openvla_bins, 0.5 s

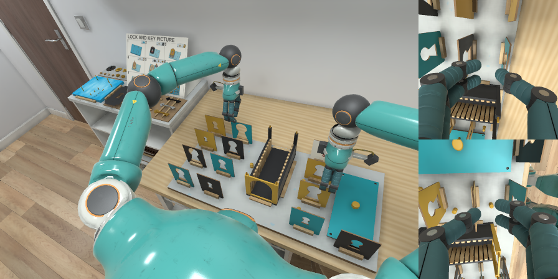R 331 117 676, 11 76 64, -45 61 -65, 18, tips 0 -18 146, 12 17 147, -12 17 147. L 93 -90 935, 11 75 65, 47 -61 64, 18, tips 0 18 146, 12 -17 147, -12 -17 147. Base. Camera 798, -16 -69 -71

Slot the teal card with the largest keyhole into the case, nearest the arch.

128 128 128 128 128 128 37 128 128 128 128 128 128 128 128 128 128 128 128 128 128 128 36 128 128 128 128 128 128 128 128 128 151 147 122
